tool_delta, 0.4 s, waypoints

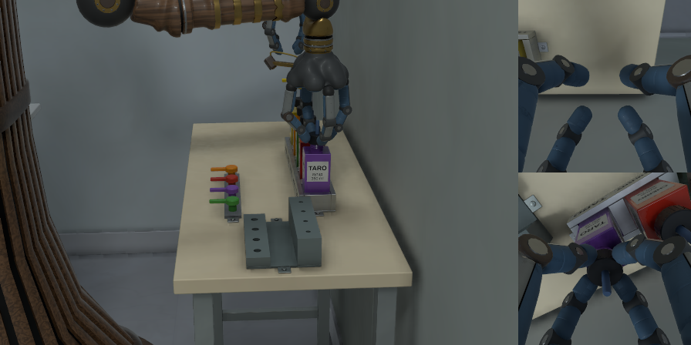R 115 494 1615, 0 100 5, 95 -1 31, 30, tips 0 -24 177, 25 -1 178, 0 25 178, -25 1 178. L 72 409 2151, -1 100 0, -73 0 68, 50, tips 0 35 178, 35 0 178, 0 -35 178, -35 1 178. Base. Camera 656, 0 34 94, 100 1 0

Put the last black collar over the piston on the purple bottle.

R500500503500500591486t500510495i484502492m499482491r515498492 L500500500500500500501t500500500i501500500m500500500r500500500 B501500500
